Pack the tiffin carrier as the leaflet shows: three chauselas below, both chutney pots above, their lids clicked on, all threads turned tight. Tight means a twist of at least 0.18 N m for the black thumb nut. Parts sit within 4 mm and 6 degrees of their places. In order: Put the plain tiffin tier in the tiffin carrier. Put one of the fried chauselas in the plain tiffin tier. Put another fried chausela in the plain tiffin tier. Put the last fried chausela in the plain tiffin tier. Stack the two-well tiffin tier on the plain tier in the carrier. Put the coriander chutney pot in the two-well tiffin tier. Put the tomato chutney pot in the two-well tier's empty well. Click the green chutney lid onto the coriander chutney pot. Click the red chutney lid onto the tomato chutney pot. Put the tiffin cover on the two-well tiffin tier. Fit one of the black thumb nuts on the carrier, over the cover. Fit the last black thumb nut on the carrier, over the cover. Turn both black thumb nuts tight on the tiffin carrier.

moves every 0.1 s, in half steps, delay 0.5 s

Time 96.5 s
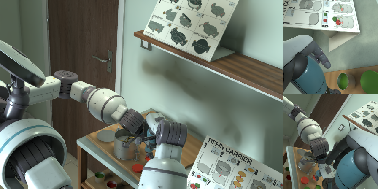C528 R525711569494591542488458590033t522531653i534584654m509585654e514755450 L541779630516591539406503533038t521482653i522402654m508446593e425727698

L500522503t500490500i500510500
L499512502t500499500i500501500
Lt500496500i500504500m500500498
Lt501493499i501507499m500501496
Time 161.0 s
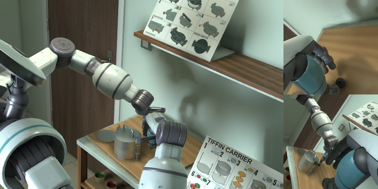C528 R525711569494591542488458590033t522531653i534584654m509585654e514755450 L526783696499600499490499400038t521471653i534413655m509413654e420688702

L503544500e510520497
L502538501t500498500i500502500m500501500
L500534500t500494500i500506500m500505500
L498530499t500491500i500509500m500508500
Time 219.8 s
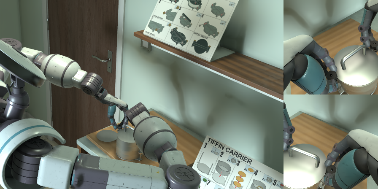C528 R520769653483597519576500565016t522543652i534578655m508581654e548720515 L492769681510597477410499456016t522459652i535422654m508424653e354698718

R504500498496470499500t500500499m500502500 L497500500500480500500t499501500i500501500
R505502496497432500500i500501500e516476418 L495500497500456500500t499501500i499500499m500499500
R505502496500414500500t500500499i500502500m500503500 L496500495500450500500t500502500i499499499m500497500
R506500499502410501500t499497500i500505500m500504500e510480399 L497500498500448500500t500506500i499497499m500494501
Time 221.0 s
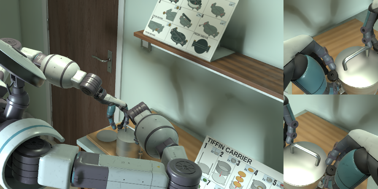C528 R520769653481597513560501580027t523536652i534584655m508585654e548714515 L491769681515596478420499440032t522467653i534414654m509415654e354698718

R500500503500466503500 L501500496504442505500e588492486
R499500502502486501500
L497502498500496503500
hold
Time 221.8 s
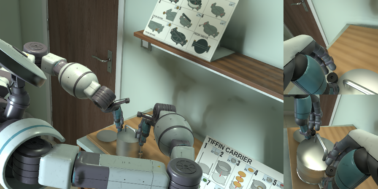C528 R521769653474597499498500600031t522532653i534584655m509584654e548714516 L492769681526597501507499400033t522469653i534416654m509415654e385700716

R507502500t500506500i500495500m500495500 L504504498t500496500i500504500m500505500
Ri500494500 Lt500496500i500504500
R503500500500502500500t499505500i500495500m500495500 L502504501502506501500t500496500i500504500m500505500
R501500498500520500500t500502499i500498499m500499499 L502504504502536501500t500496500i500504500m500505500
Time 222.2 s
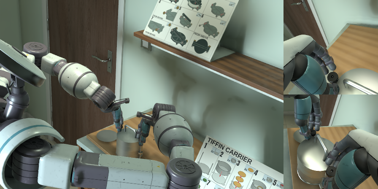C528 R521769653474597499498500600031t522532653i534584655m509584654e548714515 L492769680526597501507499400032t521468653i534416654m509415654e386700716

R501502498498540499500t500508497i499495498m500496498 L501504506500568500500t500496500i500504500e411492515
R500500497498554499500t501515495i498492497m499494497e500506476 L497504508498588499500t500499500i499500500m499500500
R498500496500560500500t502517494i498491497m499493497e497522483 L497504508498598499500t500493498i499502499m500502499
R500498497501560498500t503518494i498490497m499492497e495540494 L500502507500592497500t501485496i499507498m500506498
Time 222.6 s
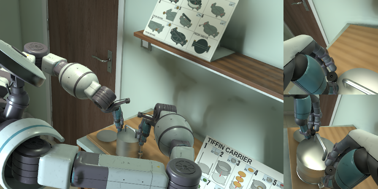C528 R521769653474597499497500600021t522538653i534580655m509580655e548714515 L492769680526597501507499400025t521465653i534420654m509420654e387700716

R501498498501560498500t503519494i498489497m500491497 L501500506498582496500t501483495i499510497m500507497
R501500498501566498500 L502500504497574498500i499511497m499507497
R498498499500576497500 L502500504497564498500e470486498
R496498499498586499500t503518495 L502500504498558499500t500486496i498510497m500506498
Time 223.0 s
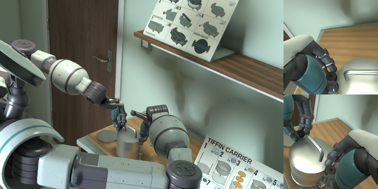C528 R521769653475597506529501596017t521540652i534579654m509578654e549714512 L492769680522597488457499410021t522463653i534421655m509423654e372699718

R496498499498590499500t503517495i499490497m500493497e494516589 L502500504498554499500
R496498499500588497500t502511497i499493498m500495498e492502602 L502500504497552498500t500491497i499506498m500503499
R496498499500580497500t500503499i500499500m500499500 L500500503498552499500t500498500i500502500m500501500
R497498500497556498500t500500499i499501500m500501500e487506577 L500498503498538499500t500501500i501500500m499500500
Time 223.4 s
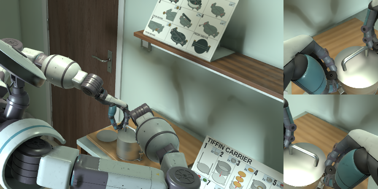C528 R521770653481597518570500571017t521541652i534578654m509578654e548721513 L492770680511597477413498450016t522461653i534422654m509425653e355698718

R500500500496502499500 L499500502498500499500i500500499m500499500
R503500500496450499500t501500500i500501500m500501500e512478445 L496500499500466500500i500500499
R503500495497422500500i500501500m500501500 L496498495502452501500t500501500i499499500m500498500
R505502496499410502500t499497500i500504500m500504500e512478400 L498498496500450500500t500504500i499497500m500496500
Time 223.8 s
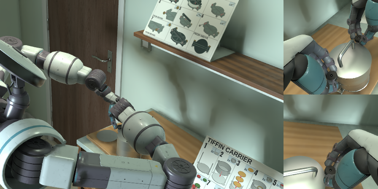C528 R521769653496596526599500514017t521540653i534578655m509578654e546724530 L493770681502597474401499488017t523461653i534421654m509425653e355696718

R504502501500408503500i500505500m500504500 L498500499500448500500t500506500i499495500m500493500
R502500504502412504500i500503499e504482425 L497502500502444501500t499505500i499497500m500492500
R502500504502422504500t500498500 L498500499502436501500m500495500
R503500502502432504500t500498500i500499500m500501500e502472470 L498498496503428500500e545504502
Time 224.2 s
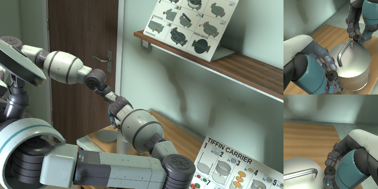C528 R521769654495597524597500522021t522538653i534580655m509579654e546724533 L492770681504596474402499482020t522462653i535419654m509424654e355695718

R503500502502436504500 L499500494502418501500m501500501
R503498502502436504500 L500500493502408501500e603500497
R505502503502440504500 L500502493500406503500
R504500505502446504500 L502502494502410504500e625502486
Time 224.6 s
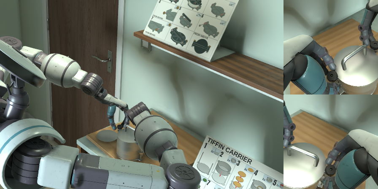C528 R521770653481597514564501577028t521535652i534585654m509583654e548719515 L492770681513596477417498444032t522468653i534415654m508416654e354696718

R499500504500458503500e501506520 L502502494504428505500
L501500496504464505500
R499500502500496500500i500501500 L498502499502490504500
R497500500
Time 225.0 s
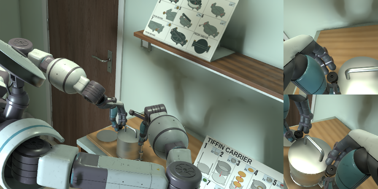C528 R522769653476597504521501598030t521533652i534584655m509584654e548715512 L492769680525596490467498406033t522468653i534416654m509415655e368697718

R497500500500500500500
hold
R503500500t501499501i500499500 Li500501500m500502500
R504500501500498500500t501503501i500495500m500496501 L501504498500498500500t500496500i500504500m500505500
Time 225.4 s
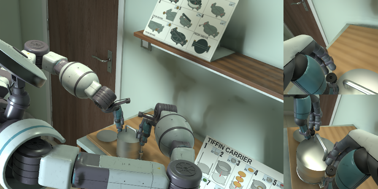C528 R522769653474597498497501600030t521533652i534584655m509584654e548716516 L492769680526597501508499400032t521468653i534416654m509415655e387698716

R505502503500494500500 L501504496500494500500i500504500m500506500
R505502503t500505500i500495500m500495500 Li500504500m500506500
R504502501500502500500t500505500i500495500m500501500 L502504501500504500500t500497500i500505500m500505500
R501502498500520500500t500502499i500499499m500498499 L502504504500534500500t500497500
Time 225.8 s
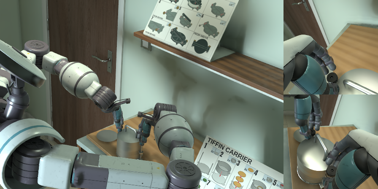C528 R522769653474597498497501600030t521533652i533584655m509584654e548716516 L492769680525597501508499400032t521468653i534416654m509415655e388698715

R500502497500538500500t501508498i499496499m500495498 L499504504500566500500t500496500i500503500m500501499e414492515
R500500497500552500500t501514496i499493498m499491497e500496473 L498504506500588500500t500499500
R500500497500558497500t502519494i498490497m499490496 L500504507500598500500t500495499i499503499m499504499
R500500497500562497500 L500502507498594499500t500487497i499507498m499507498e392500504
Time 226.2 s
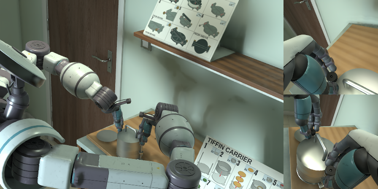C528 R522769654474597498495501600022t522537653i534580655m509580655e548717516 L492769680526597502510499401023t521465653i534420654m509422655e389698715

R500500497501566498500i498489497m500490497 L501500506498586496500t500483495i499509497m499509497
R500500497500570500500m500491497 L502500504498578496500t500485495m500507497e441492497
R500500497500576500500t501517495i499490497 L501500506497568498500t500486496m500507498
R497500498500584497500t501515495i499491497m499492497 L501500506497558498500t499488497
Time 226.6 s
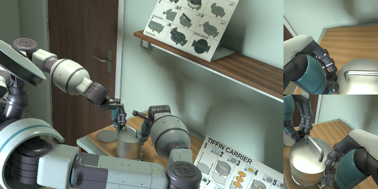C528 R522770654475597506525501597017t522540653i534578654m509578654e548715513 L492770680522597489460499408020t522464653i534423655m509423654e374696717

R497498498500590497500t501514496m499493498e496516585 L502500504498554499500i498508498
R497500500500588497500t500513496i498493498m500494498 L502500504498552499500t499489497m500506498
R497498500497580498500t500513496e487514601 L500500503498550499500t499490497i498507498
R498498499497564498500t500513496m500495498 L500500503498544499500t499491497i499507498m500505498
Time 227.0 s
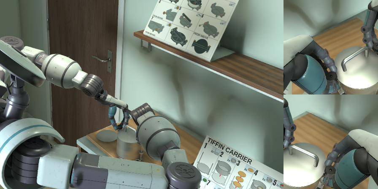C528 R522769653481597517569501572017t522540653i534578655m509577654e548716513 L492770680512597478414499448017t523462653i534423654m509425654e357695718

R500500500497536498500t501512496i499494498m500496498 L500500503498526499500t498492498i499506498e504504501
Rt502512497
R502500497498502499500i499495499 Li499507498
Rt503513497m500495498
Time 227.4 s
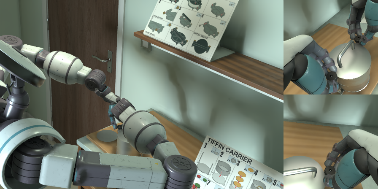C528 R521769654496596526599500516017t522539653i534577654m509577654e547721529 L493770680503597474401499486017t522462653i534423655m509425655e355694718

hold
hold
Rt502512497m499496498
Rt502510497i499496498 Lt499493498i499506498m500504498
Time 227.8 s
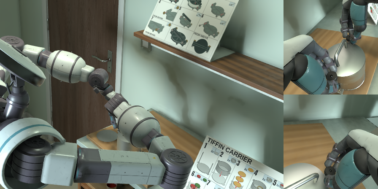C528 R521769654502597525600500493017t520539653i534577654m509577654e545723540 L493770680499596474400500501018t522462653i534423655m509425654e357695718

Rt501505499i499498499m500498499 Lt499497499i499503499m500502499
R503500500500498500500t500499500i500501500m501500500 Lt500501500i500499500m500501500
Rm501501500 L498500503500498500500m500499500
R501502498500496500500i500501500m500502500 Lt500501500i500499500
R500502500500480500500t500500499i500501500 L497500500500482500500t500501500m500499500
R502502501499458502500t499499499i500502500m500503500 L496500499499460502500t500502500i500499500m500498500
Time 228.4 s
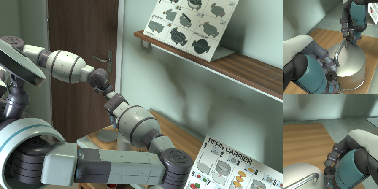C528 R521769654502597525600500493018t521539653i534577654m509576654e545723541 L493770680499596474400500501018t522462653i534423655m509424654e357695718

R503502500499444502500t499495500i500506500m500506500e516482433 L497500498500448503500t500505500i500494500m500493500e483514500
R504502498500438500500t499494500i500505500 L498500496502444501500t499504500i499494499m499492499e483550503
R503502500500434503500t500496501 L497502498501440498500m500495499e489562502
R503500502500430503500 L497500500501434498500i499498500m500499500
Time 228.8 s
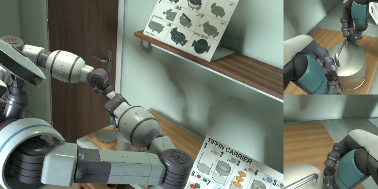C528 R522769654502597525600499496021t521537653i534579655m509578654e545723540 L493770681500596474400500499021t522464653i535421655m510423655e357695718

R505498503500424503500e504484429 L498500499502428501500i500501500
R504500501502422504500t501501500 L499500494502426501500
R507498500502422504500t501502500e501476457 L500500493502428501500i500499500
R504500501503444502500t500506500i500496500m500497501e502472477 L502502494502448501500t500497500i500502500m500503500
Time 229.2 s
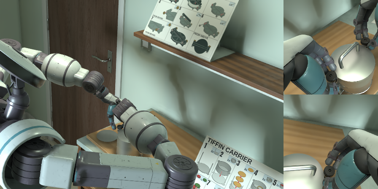C528 R522770653492597522593500536031t521532653i534584655m509584654e547720528 L492770680509596475408498461032t522468653i534415654m509415654e353699718

R502498504503474502500i500495500m500496501 L501500498502476501500t500496500i500504500m500505500
Rt500505500i500495500m500495500 Lt500496500m500505500
Rt500505500i500499500m500494500 Lt500497500i500504500m500505500
Rt500505500i500501500m500494500 Lt500502500i500504500m500505500
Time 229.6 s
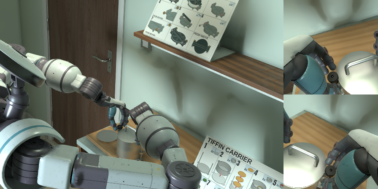C528 R522770653480597513560501580032t521531653i534584655m509584654e548717515 L492769680521596483441499419032t521468653i534415654m509415654e358705718

Rt500502500m500500499 Li500504500m500505500
Rt501510497i499493499m499495497 Li500504500m500505500
R500500500t502520493i498488497m499490495 Li500504500m500502500
Rt503527490i498485496m499486495 Lt500499500i500499500
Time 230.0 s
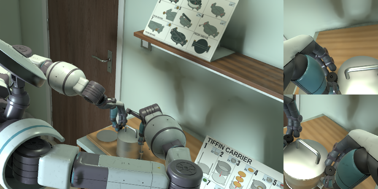C528 R522769654477597510544501590022t521537653i534580655m509580655e549713512 L492770680524596488456499410025t522465653i534419654m509420654e366706718

Rt502519493i498490497m500490496 Lt500492498i499502499m499504498
Rt501517494i499491497m500491497 Lt501482496i499507498m499508497
Lt502477493i498511496m499511494
Lm499511495
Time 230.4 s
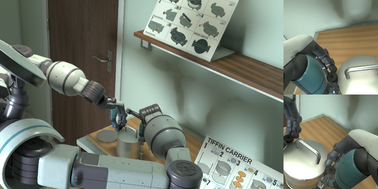C528 R522769654477597510544501590018t522540653i534579655m509578654e549713512 L492769680523597488456499410022t522467653i534423654m509426655e366706718

R500498500500502500500 Lt502477493i498512496m499512495
L500500500500502500500
R498498499500502500500 L500500500500504500500
R498500499500512500500 L500500500500512500500
R500500497500526500500 L502500501500526500500
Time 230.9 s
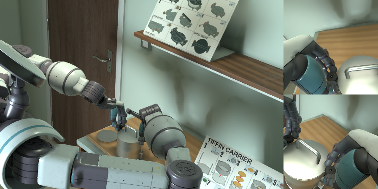C528 R522770654477597510544501590017t522540653i534578654m509577654e549713512 L492770680523597488456499410017t522463652i534424654m509427654e366706718

R500498497500536500500 L500500503500536500500t502476492i498512496
R498498499500540500500e500500517 L500500503500540500500t502474492i498513496m500512495
R498498499501540498500 L500500503498540499500
R498498499500540497500 L500500503498540499500
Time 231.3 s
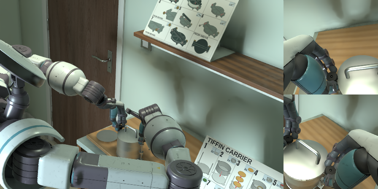C528 R522769654477597511545501589017t521540653i534578654m509577654e549713512 L492770680523597488455499411016t522463653i534425654m508428654e366706718

R497498498498542499500t503518494 L500500503498542499500e471488499
R498498499500542500500 L500500503498542499500
R498498499500530500500 L500500503498530499500
Rt503519494m499491496 L499500502498514499500
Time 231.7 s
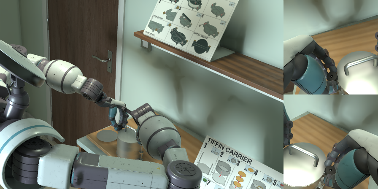C528 R522770654480597516565501576017t521540653i534578654m509577654e548714513 L492770680519597483435499424016t522463653i534424654m508428654e359705718

R500498500498502499500t502518494
L500500500500500500500
Rt502520494i498491497 Lt501477492
Rt501510498i499496499m500496499 Lt501489497i499507498m500506498
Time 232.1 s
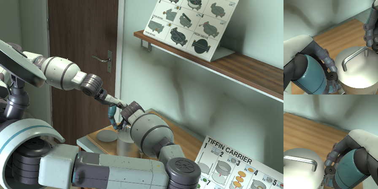C528 R522770654486597522586500552017t521540653i534577654m509577654e548717520 L492770680513597478415499448015t522462653i534424655m509428654e354703718

R501498498500498500500t500499500i501500500m501500500 L498500499500498500500t500499500i500499500m500500501
Ri500501500m500501500 Lt500501500m500499500
R500498500500498500500i500501500e500492500 L498500499499498502500i500499500
R500500500500478500500t500500499i499501500m499501500e502488480 L498502499499478502500m500500499e506520499
